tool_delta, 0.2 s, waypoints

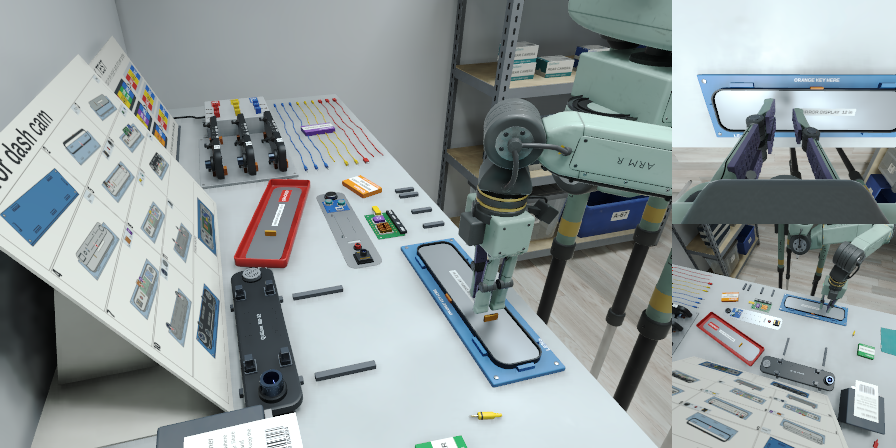R 208 454 547, 0 100 0, -25 0 97, 22. Base. Camera 507, -1 52 86, 100 2 0

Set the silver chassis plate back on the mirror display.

R519546500501501500512 B500500500
